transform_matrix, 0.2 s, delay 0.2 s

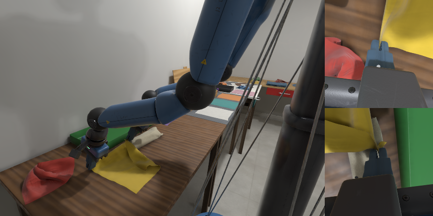R 506 90 57, 41 14 -90, 91 1 41, 3. L 510 305 29, 34 0 -94, -94 0 -34, 2. Base. Camera -2 626 456, 50 -80 -32, -84 -54 4
right matrix: -0.065 0.910 0.409 0.506 0.990 0.009 0.139 0.090 0.123 0.414 -0.902 0.057; gripper: 0.003
left matrix: 0.000 -0.942 0.336 0.510 -1.000 0.000 0.000 0.305 0.000 -0.336 -0.942 0.029; gripper: 0.002
base: 0.000 0.000 0.000

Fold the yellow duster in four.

right matrix: -0.066 0.908 0.414 0.514 0.989 0.005 0.145 0.091 0.130 0.419 -0.899 0.054; gripper: 0.022
left matrix: 0.000 -0.940 0.341 0.518 -1.000 0.000 -0.001 0.305 0.001 -0.341 -0.940 0.024; gripper: 0.022
